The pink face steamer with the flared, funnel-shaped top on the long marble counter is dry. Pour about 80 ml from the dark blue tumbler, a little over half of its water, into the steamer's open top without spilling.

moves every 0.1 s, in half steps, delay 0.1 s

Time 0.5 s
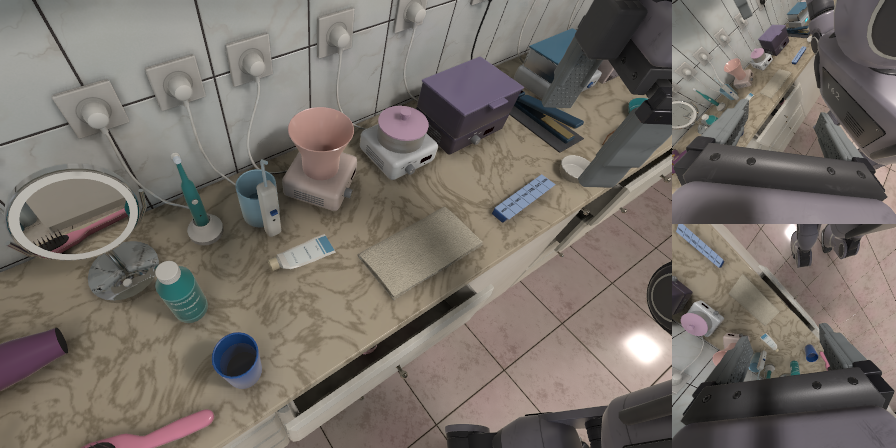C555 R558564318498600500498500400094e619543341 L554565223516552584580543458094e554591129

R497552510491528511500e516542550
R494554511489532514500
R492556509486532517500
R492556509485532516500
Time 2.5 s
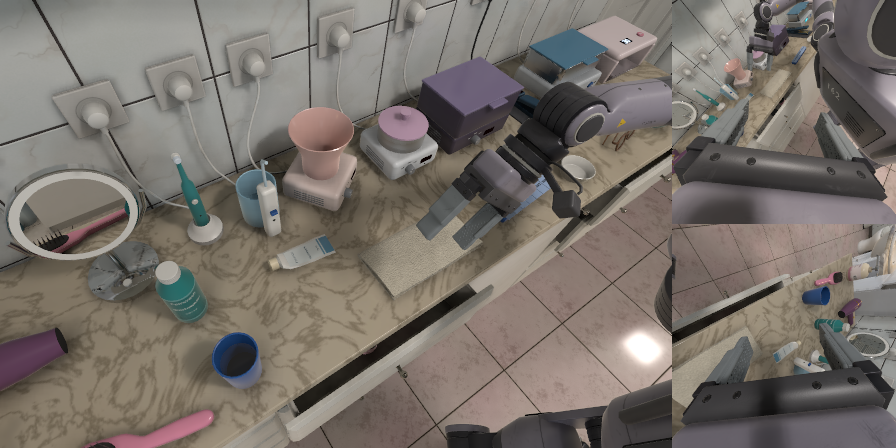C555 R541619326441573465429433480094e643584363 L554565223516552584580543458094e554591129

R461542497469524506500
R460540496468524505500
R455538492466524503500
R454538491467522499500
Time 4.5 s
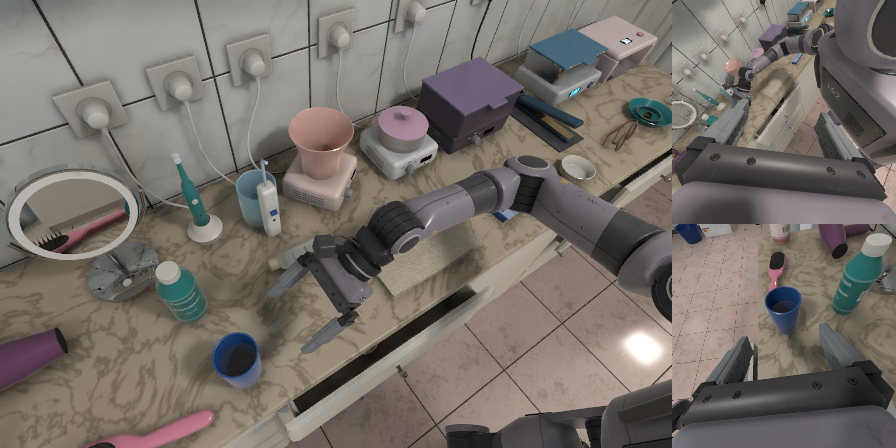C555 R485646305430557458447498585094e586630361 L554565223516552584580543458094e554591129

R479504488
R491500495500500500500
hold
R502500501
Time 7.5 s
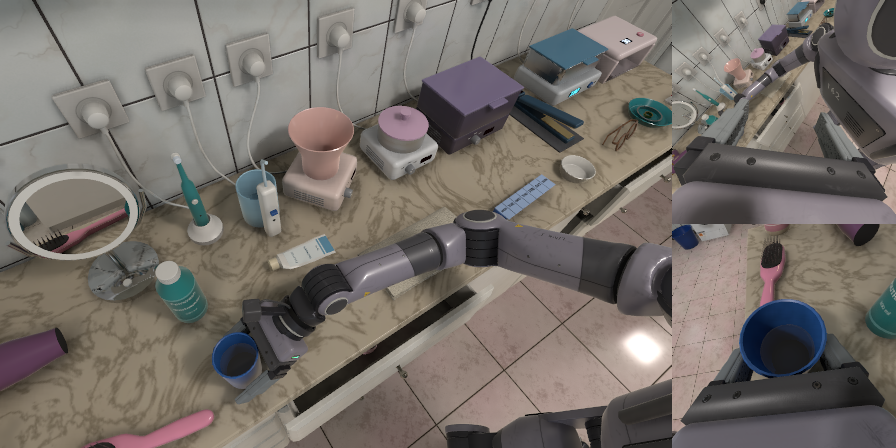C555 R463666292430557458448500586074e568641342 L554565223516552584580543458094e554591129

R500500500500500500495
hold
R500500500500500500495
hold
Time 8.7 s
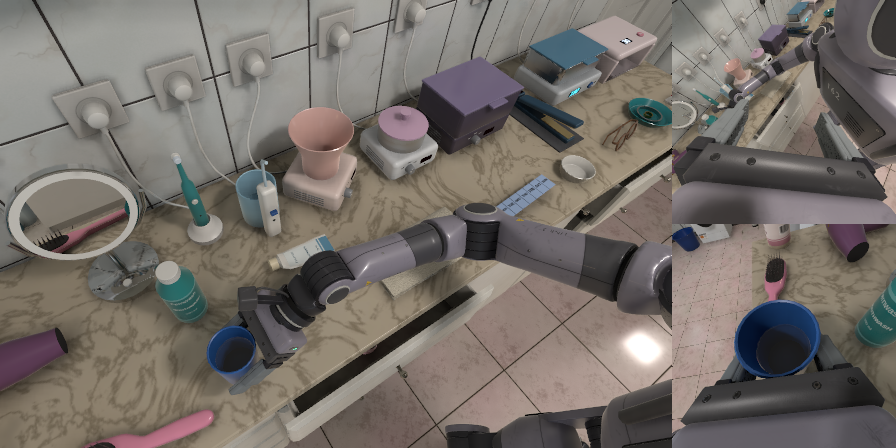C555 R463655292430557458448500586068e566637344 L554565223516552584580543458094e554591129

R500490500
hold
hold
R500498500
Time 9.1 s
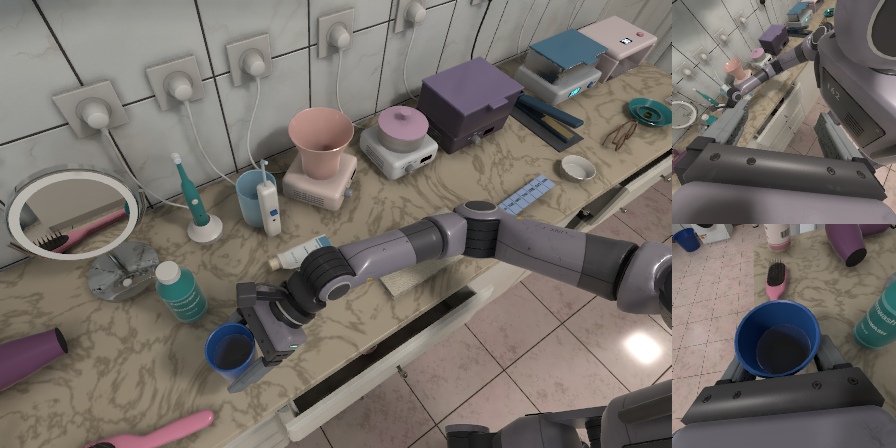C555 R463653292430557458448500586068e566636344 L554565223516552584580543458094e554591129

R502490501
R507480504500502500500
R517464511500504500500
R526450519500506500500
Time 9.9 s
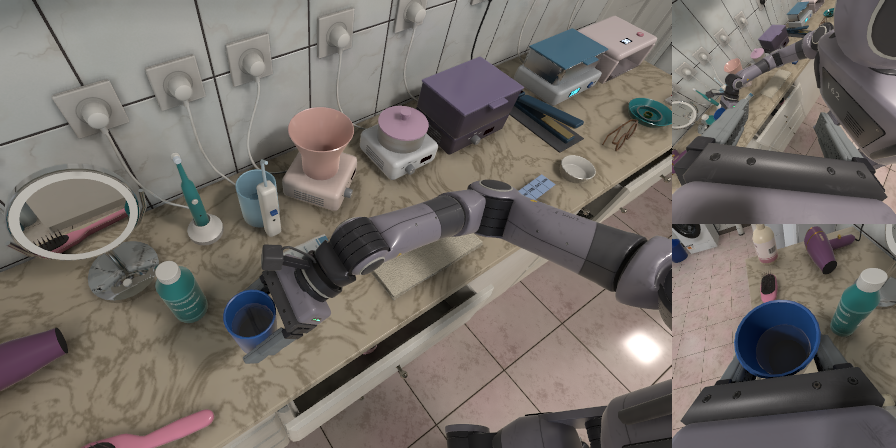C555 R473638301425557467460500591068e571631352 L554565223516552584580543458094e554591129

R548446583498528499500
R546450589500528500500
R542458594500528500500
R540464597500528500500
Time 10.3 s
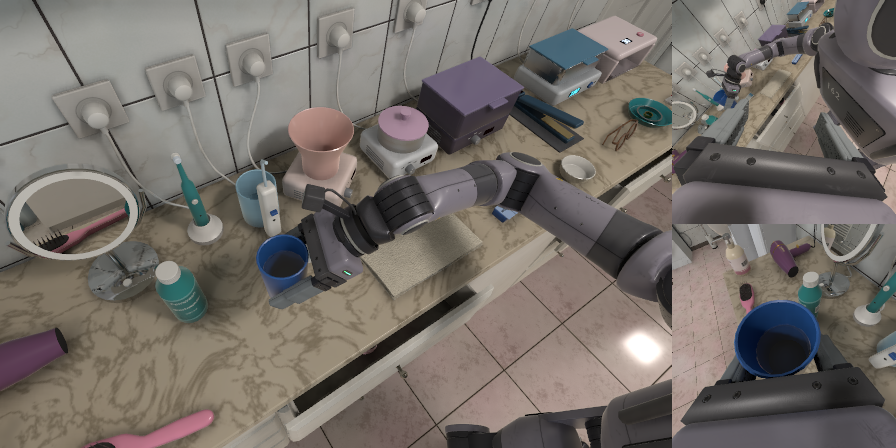C555 R483627318420557482478500598068e582624361 L554565223516552584580543458094e554591129

R536468602498528499500
R532474603497528497500
R527478600490528497500
R524482597483528496500
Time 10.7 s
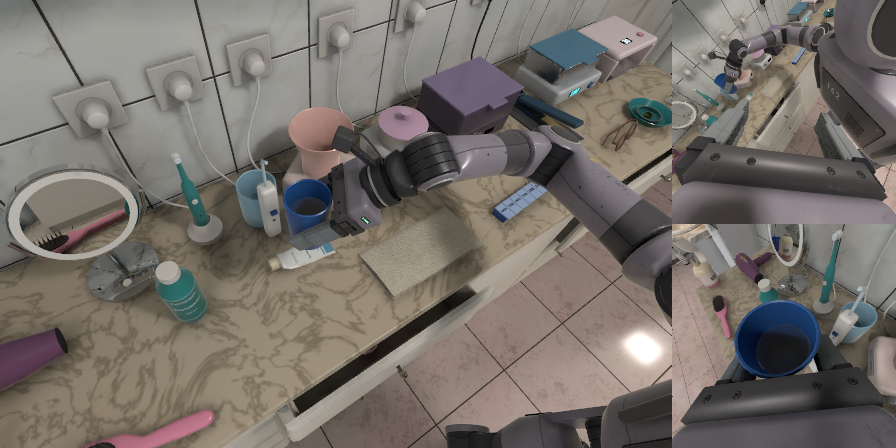C555 R491620341418558499501504600068e597614369 L554565223516552584580543458094e554591129

R518486595478528498500
R514488594477528499500
R507492596476528501500
R501496597476528501500
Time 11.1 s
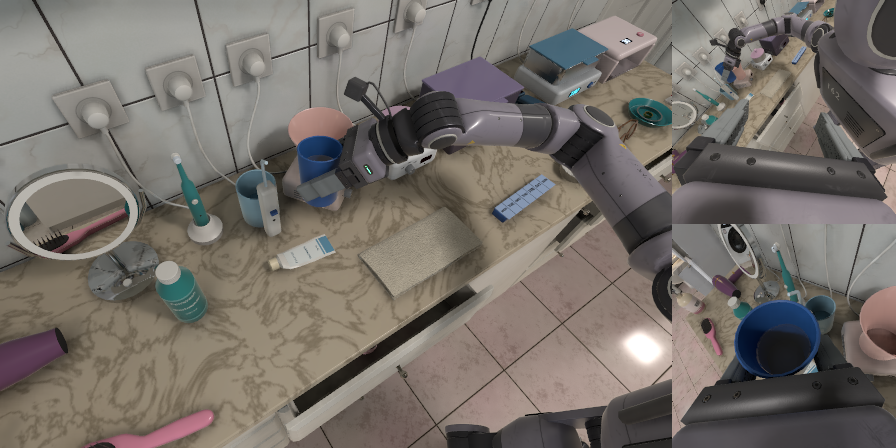C555 R494618361419559505521520596068e606606371 L554565223516552584580543458094e554591129

R494498593477526502500
R489500589480524502500
R485502578485518503500
R485504565490512502500
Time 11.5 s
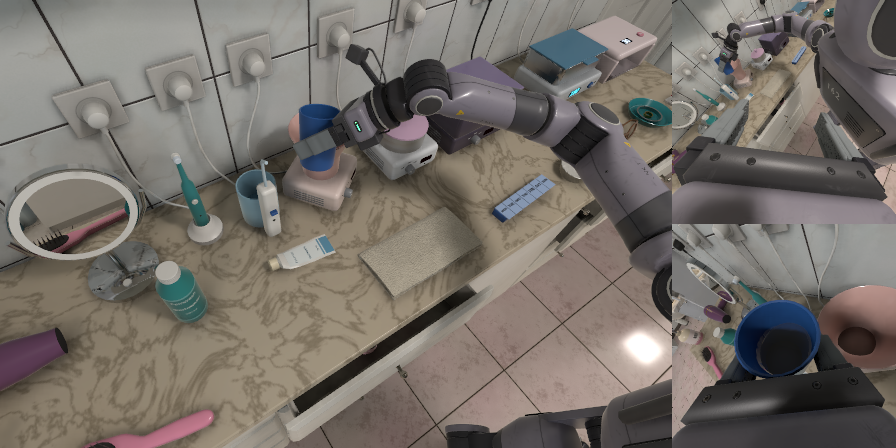C555 R492618380420559509535534587068e604607371 L554565223516552584580543458094e554591129

R489504545494506501500
R493502528
R497500513
R499500504
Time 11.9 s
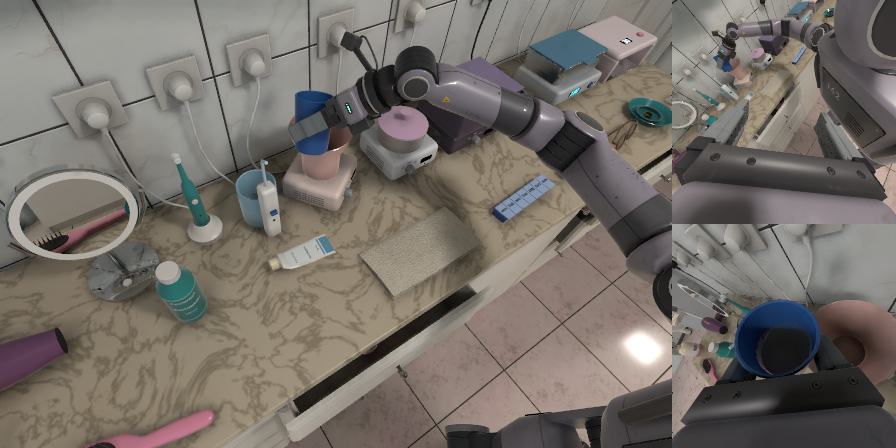C555 R490619387420559510538537585068e601610370 L554565223516552584580543458094e554591129

hold
hold
R500498500496500502500
R502496501490500502500
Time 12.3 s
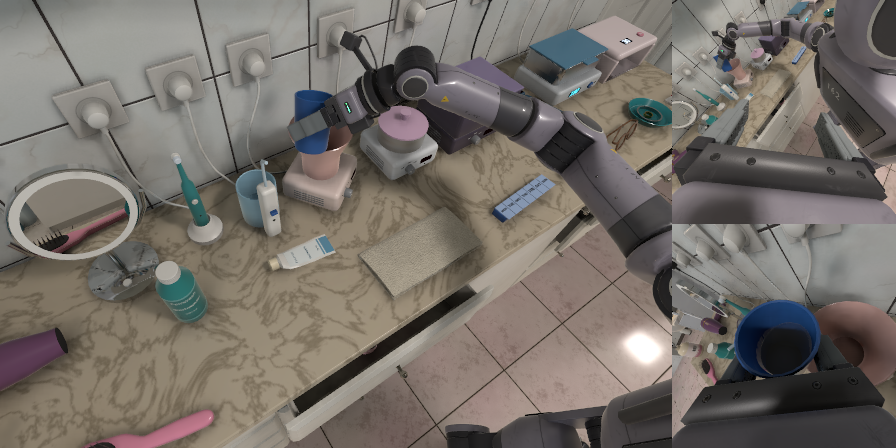C555 R490619387419559509537538585068e601610370 L554565223516552584580543458094e554591129

R502496504483500505500
R500496503475500505500
R500496503468500508500e502496501
R500496500465500508500
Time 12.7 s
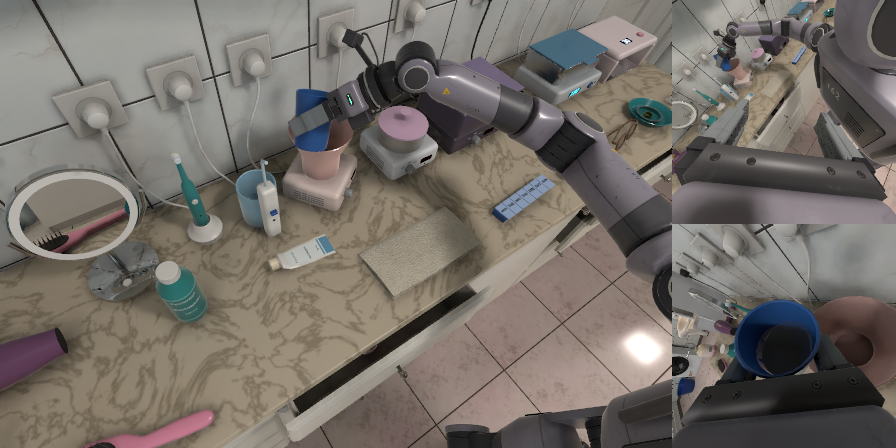C555 R490619387417556499536553577068e601610370 L554565223516552584580543458094e554591129

R500494497465502508500
R498494493464500509500
R498496493464500509500
R499496494465500508500
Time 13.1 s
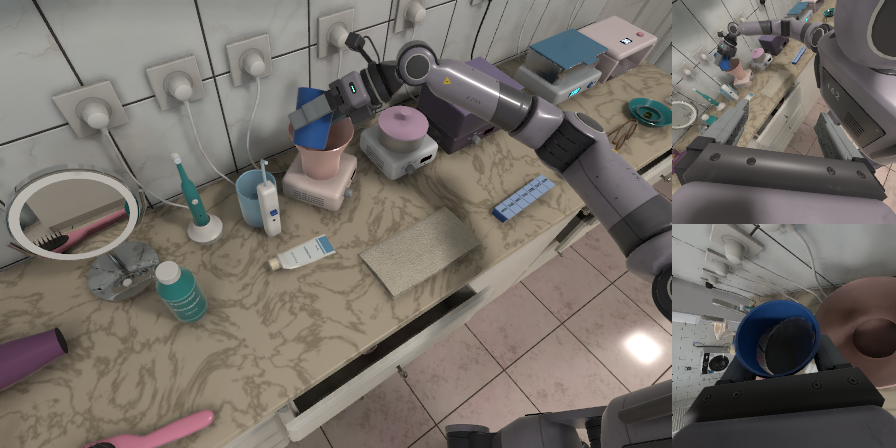C555 R489617387414549486531573560068e602611370 L554565223516552584580543458094e554591129

R499498494468500508500
R500496497471500507500
R501498498475500505500
R501496498478500505500
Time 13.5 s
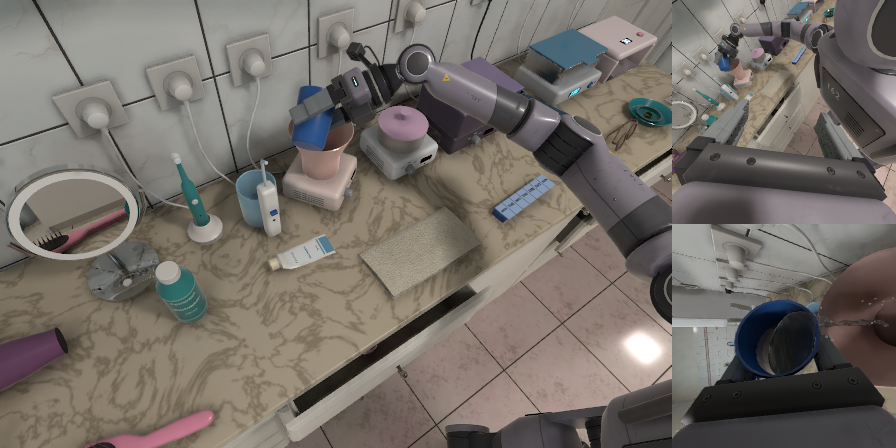C555 R489617386412540476527586543068e602612370 L554565223516552584580543458094e554591129

R500498500482500503500
R500496500485500503500
R500498500486500504500
R500498500486500504500
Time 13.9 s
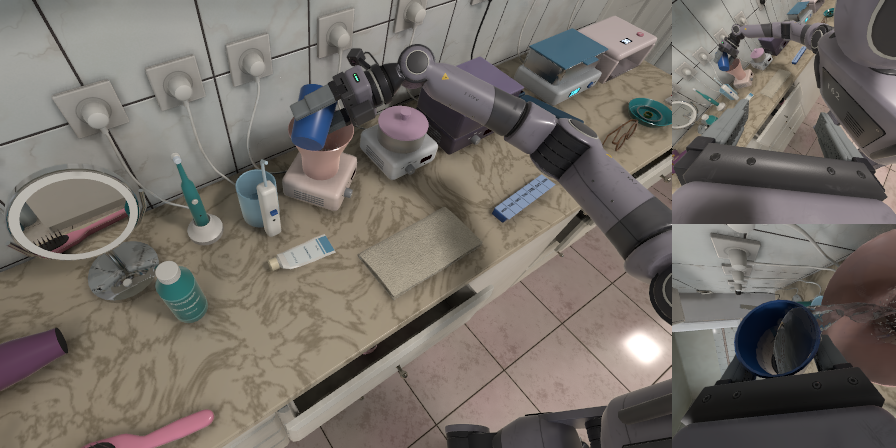C555 R489617386411535471525591533068e601614370 L554565223516552584580543458094e554591129

R500498500485500503500
R500498500485500503500
R500498500485500503500
R500498500487500503500
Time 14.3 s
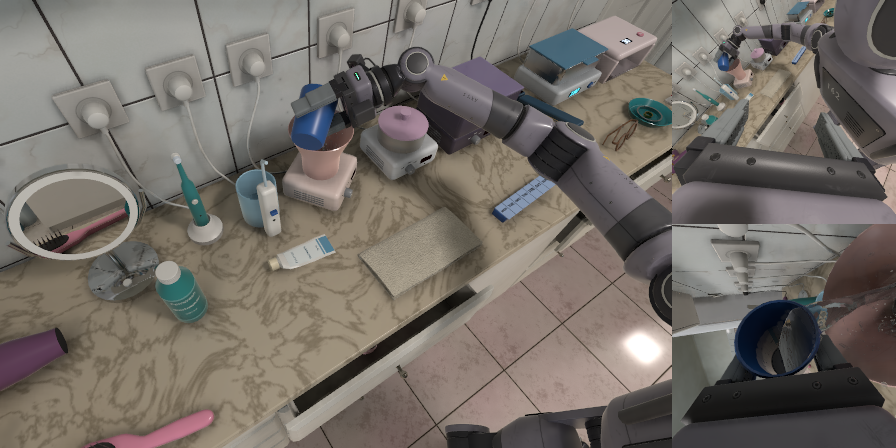C555 R489616386410530468523594524068e601615370 L554565223516552584580543458094e554591129

hold
R500500500503500500500
R501500498514500496500
R501500498525500495500
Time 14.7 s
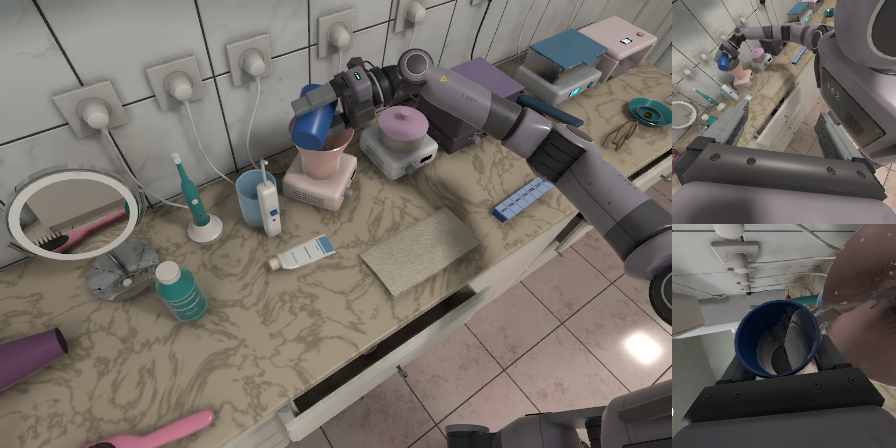C555 R489616386410529467523595522068e600616369 L554565223516552584580543458094e554591129

R501502498531500494500
R500504500533500494500
R499502502535500492500
R500502503536500491500
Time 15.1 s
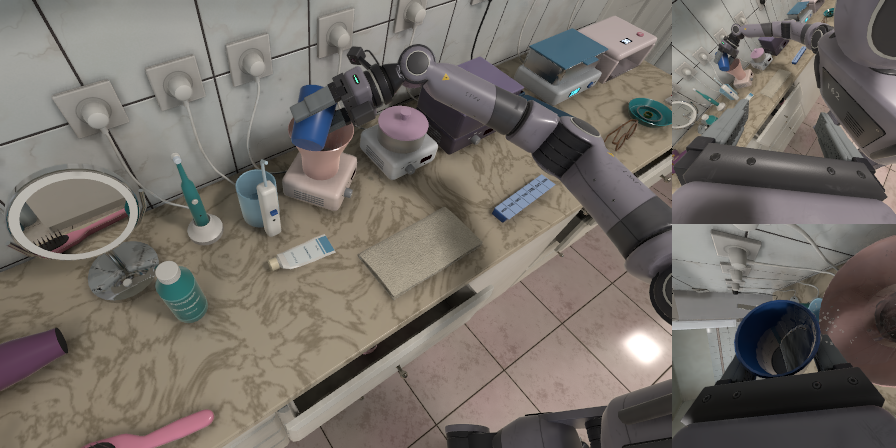C555 R489617386412541477528585545068e602612370 L554565223516552584580543458094e554591129

R502502504535500492500
R502502504535500492500
R502502504535500492500
R502502504535500492500
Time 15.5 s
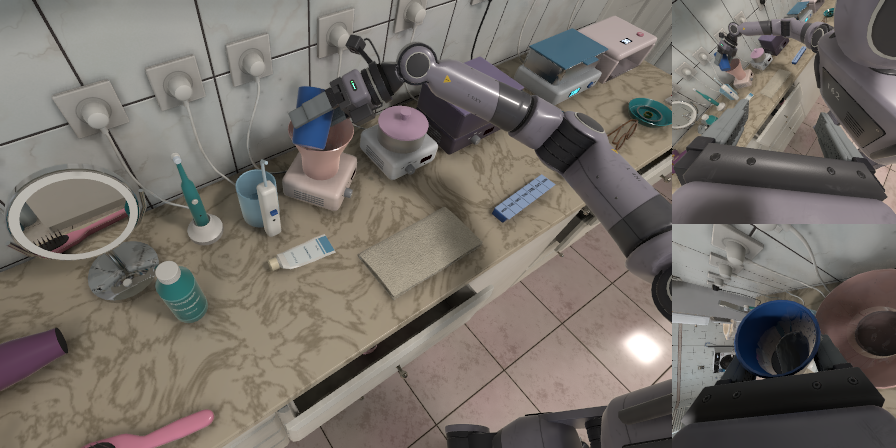C555 R489618387415551489533569565068e602610371 L554565223516552584580543458094e554591129

R500500503532500492500
R500500500529500493500
R500498497521500496500
R500500497513500497500
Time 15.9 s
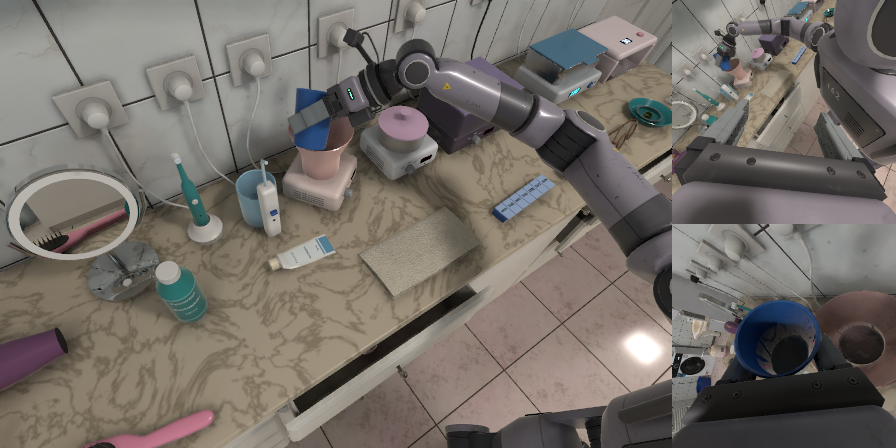C555 R490618387417556499536554577068e602609371 L554565223516552584580543458094e554591129

hold
hold
hold
hold
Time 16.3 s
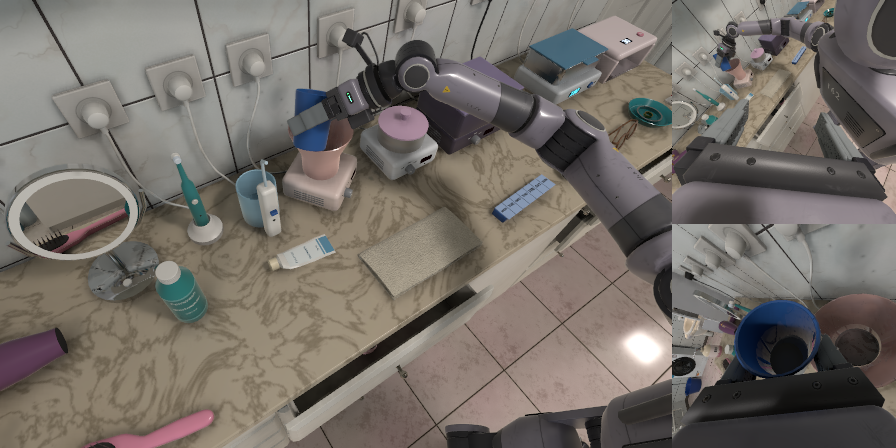C555 R489618387417556501536551578068e601609371 L554565223516552584580543458094e554591129

hold
hold
hold
R503498490503500500500
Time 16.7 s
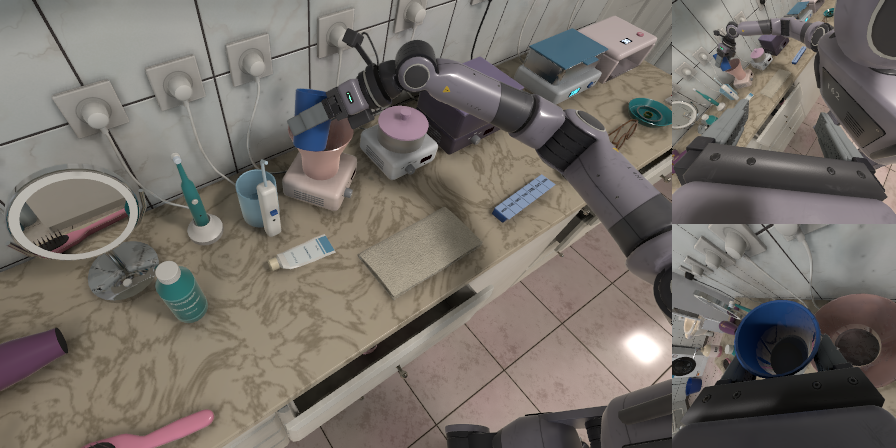C555 R489618387417556501536551578068e601609371 L554565223516552584580543458094e554591129

R509496476503498500500
R514494455506494499500
R518494437510490498500
R516498423517484495500
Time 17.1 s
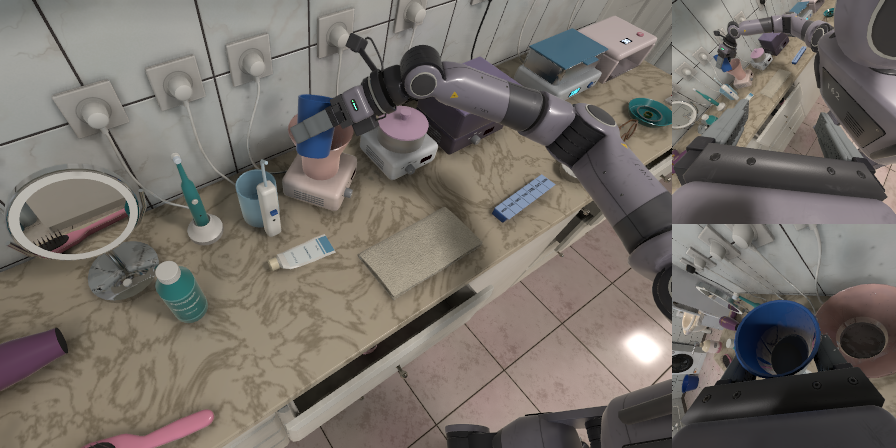C555 R492617378418557501533547582068e606605371 L554565223516552584580543458094e554591129

R513500420524478496500
R509502419525476497500
R503502420524476499500
R499504419526476500500
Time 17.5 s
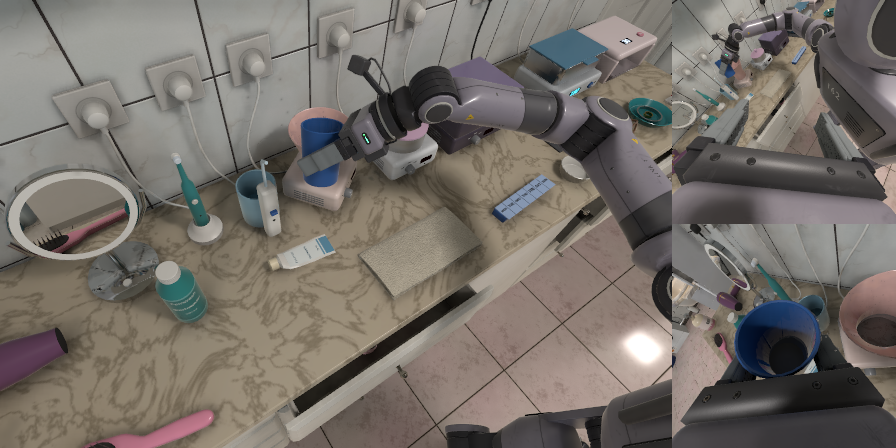C555 R494617362419559498520531593068e607604372 L554565223516552584580543458094e554591129

R495506418526474500500
R489508421527474501500
R485512421526474503500
R479514418525474505500
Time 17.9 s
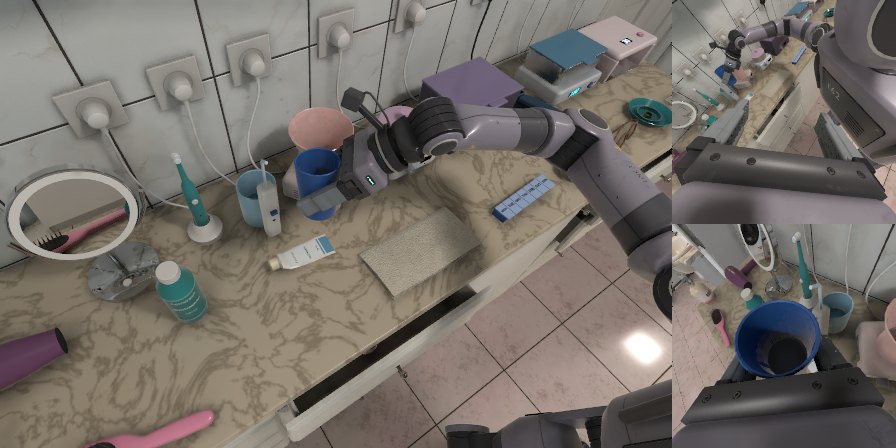C555 R492619345419559495503512599068e601611370 L554565223516552584580543458094e554591129

R476518416522474505500
R471522409515474504500
R467528404506472502500
R465534404502472501500
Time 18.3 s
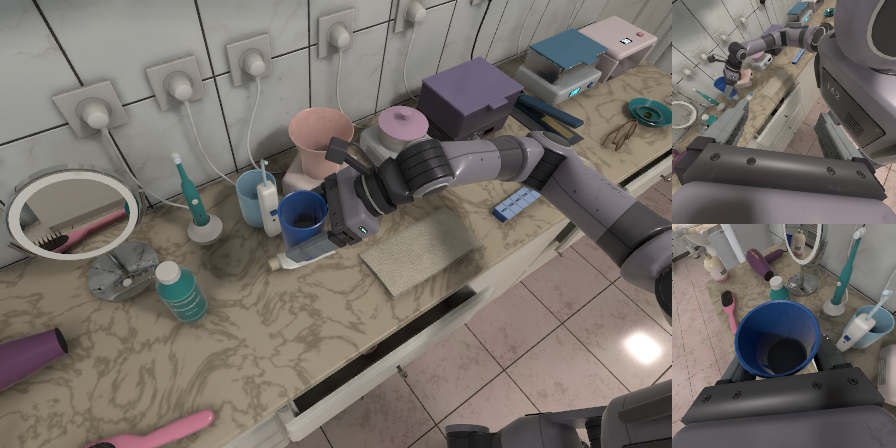C555 R487623329419557488486501599068e592618367 L554565223516552584580543458094e554591129

R462538407500472500500
R460544410500472500500
R456552415500472500500
R455560422499472502500
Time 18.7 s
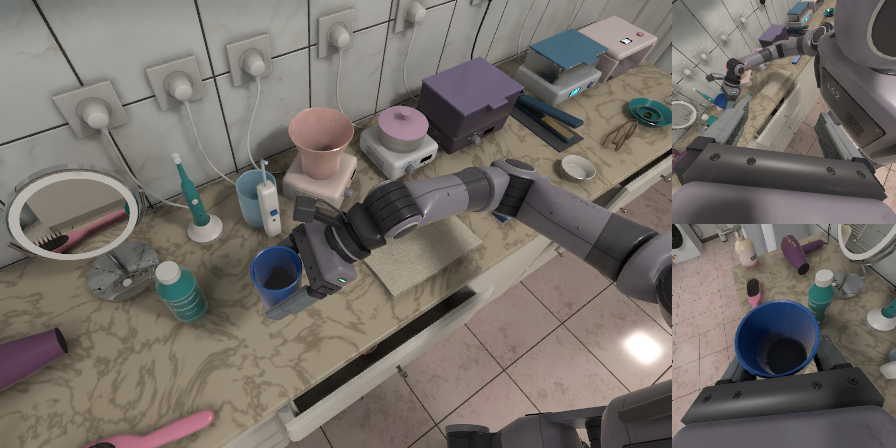C555 R477634308424558470464500593068e577628357 L554565223516552584580543458094e554591129

R456566431499472502500
R456576443500478500500
R458584453500486500500
R465584467500494500500
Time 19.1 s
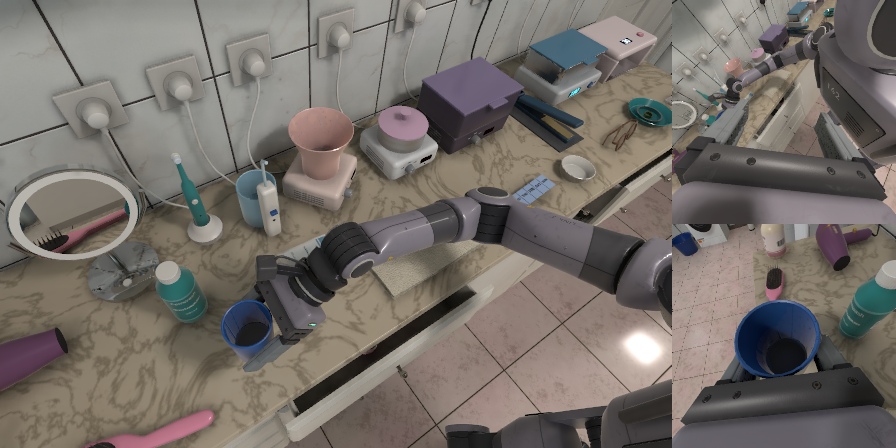C555 R469647296429557459450500586068e571634350 L554565223516552584580543458094e554591129

R474578481
R484564492
R493550496
R497534500
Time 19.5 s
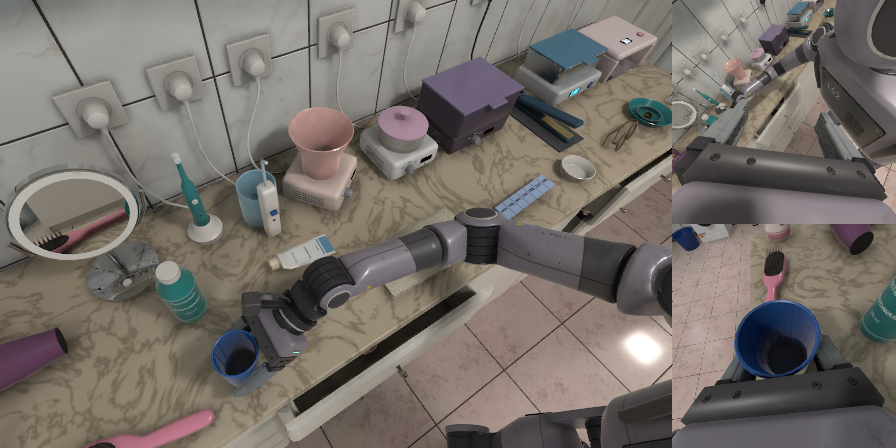C555 R464662292430557458448500586068e568640343 L554565223516552584580543458094e554591129

R500522500
R500510500
hold
hold
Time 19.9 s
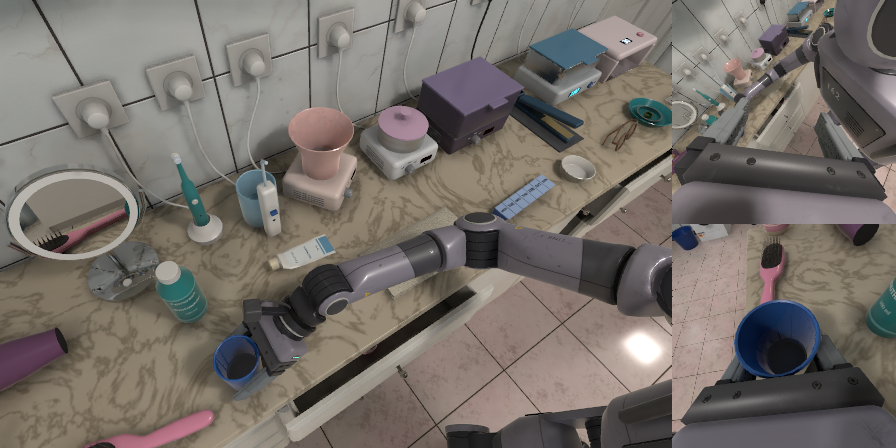C555 R463666292430557458449500586068e568642342 L554565223516552584580543458094e554591129

hold
R500500500500500500526
hold
hold
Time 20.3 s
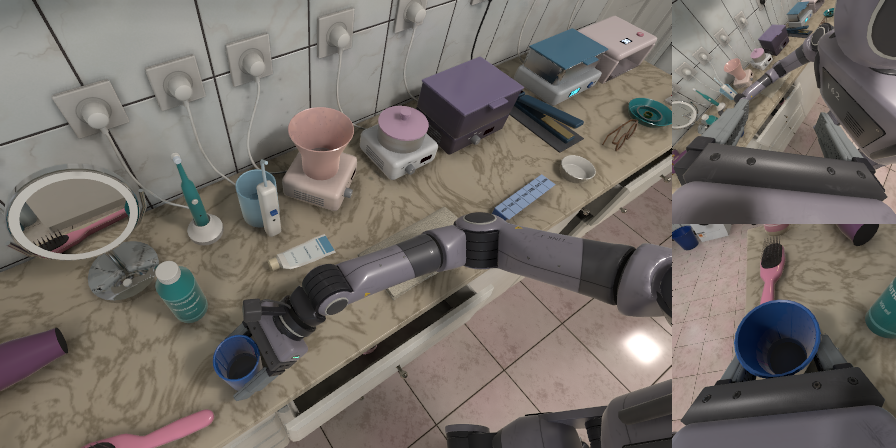C555 R463666292430557458449500586068e568642342 L554565223516552584580543458094e554591129

hold
hold
hold
hold
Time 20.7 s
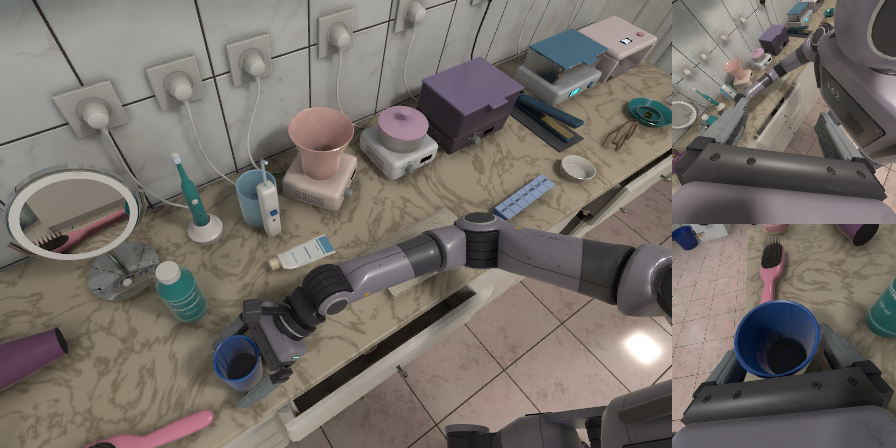C555 R463666292430557458449500586094e568642342 L554565223516552584580543458094e554591129

R505496504
R514488509
R526474516
R536462522
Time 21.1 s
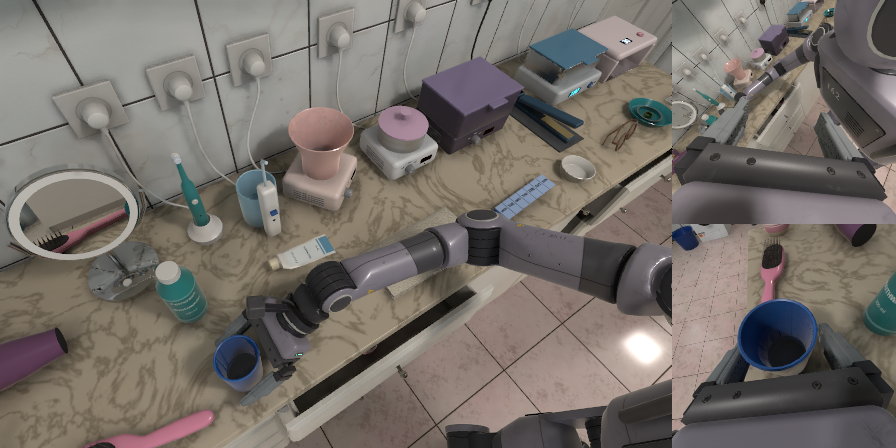C555 R466663293430557458449500586094e571641345 L554565223516552584580543458094e554591129

R544446528
R548436529
R543434527
R535442521
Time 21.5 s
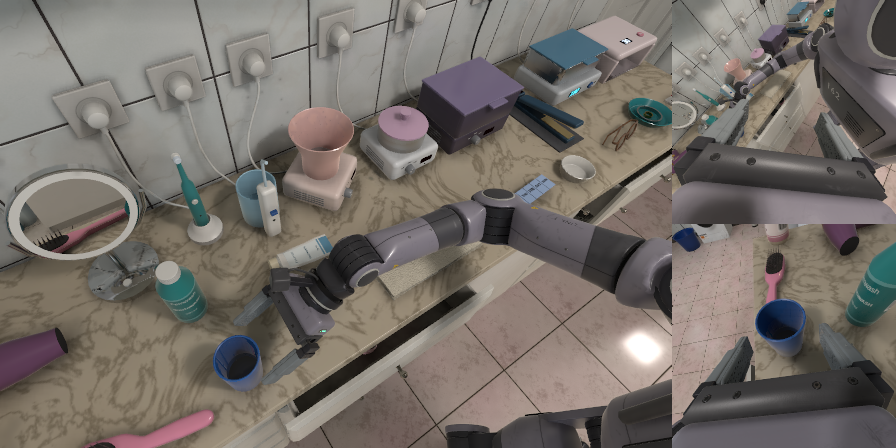C555 R475653298429557458449500586094e576637352 L554565223516552584580543458094e554591129

R523458513
R514472509
R506486505
hold
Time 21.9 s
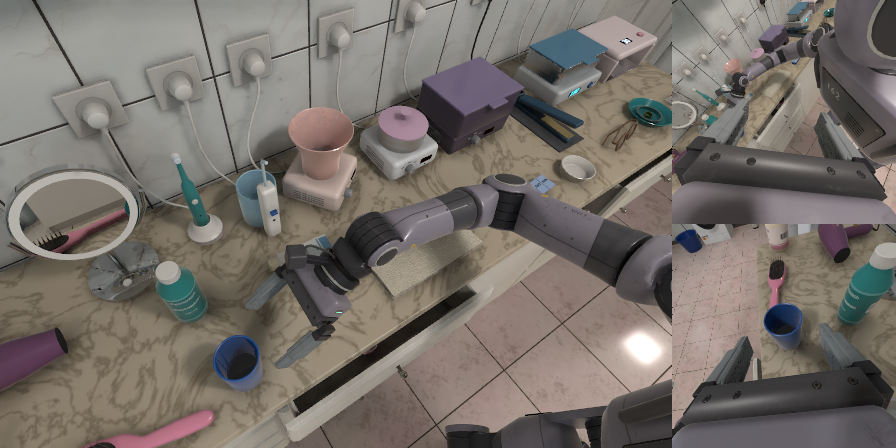C555 R479644301430557458449500586094e579632357 L554565223516552584580543458094e554591129

R500500500
hold
hold
hold
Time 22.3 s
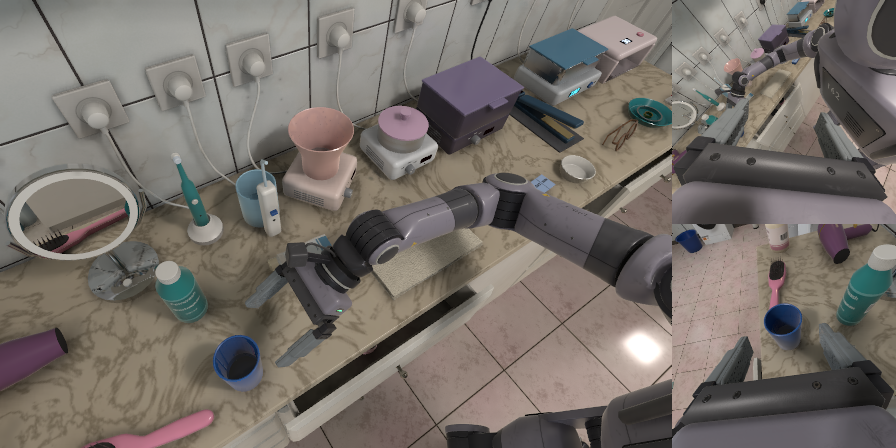C555 R479644301430557458449500586094e579632357 L554565223516552584580543458094e554591129

hold
hold
hold
hold
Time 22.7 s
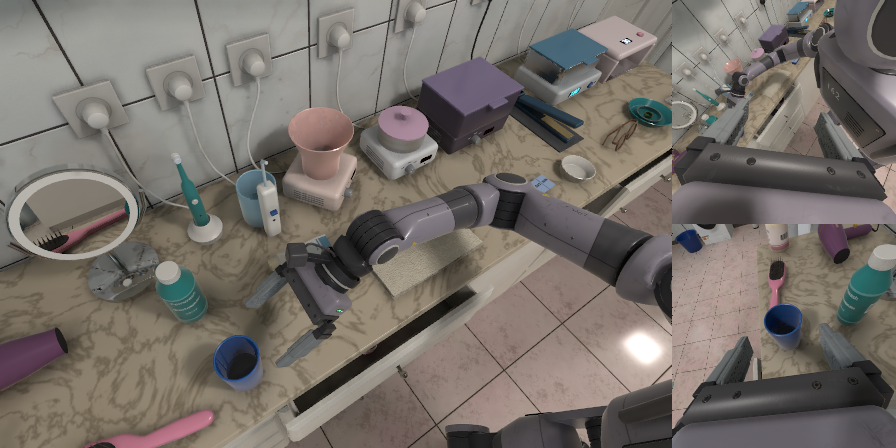C555 R479644301430557458449500586094e579632357 L554565223516552584580543458094e554591129

hold
hold
hold
hold
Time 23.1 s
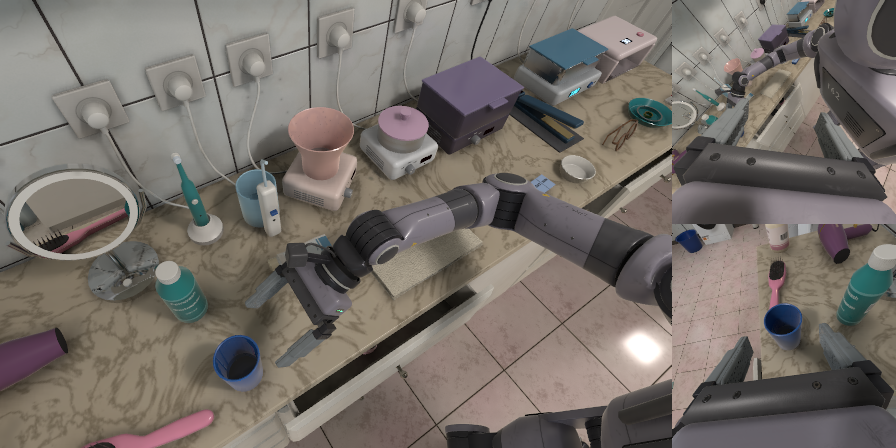C555 R479644301430557458449500586094e579632357 L554565223516552584580543458094e554591129

hold
hold
hold
hold
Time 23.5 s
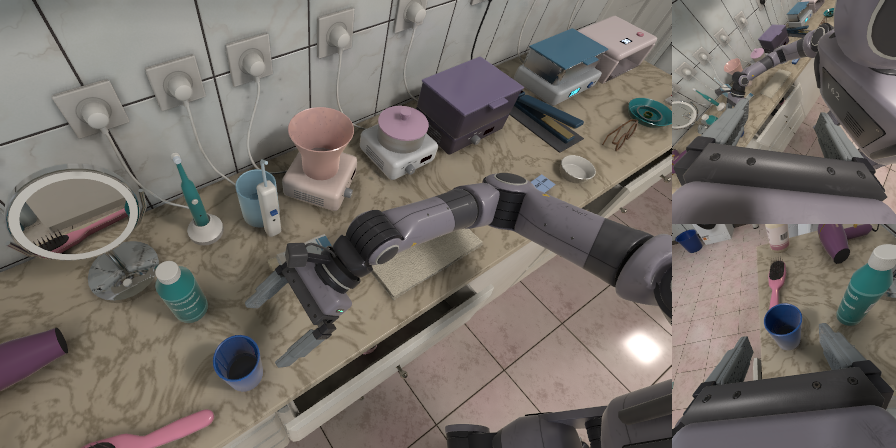C555 R479644301430557458449500586094e579632357 L554565223516552584580543458094e554591129

hold
hold
hold
hold
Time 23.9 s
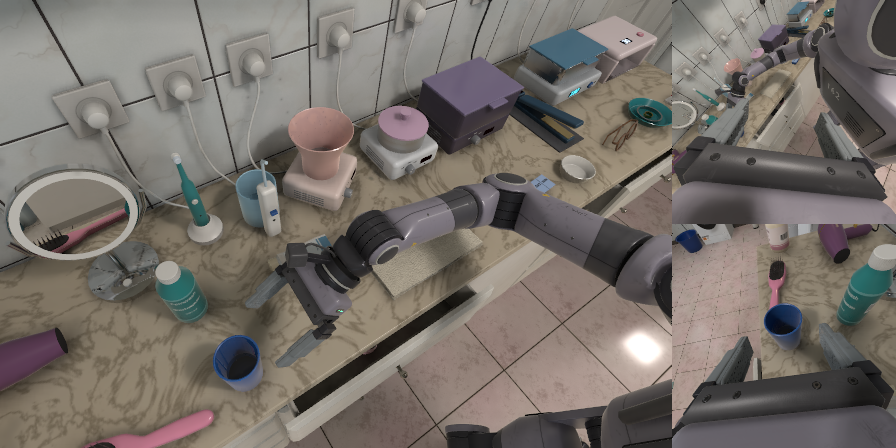C555 R479644301430557458449500586094e579632357 L554565223516552584580543458094e554591129

done
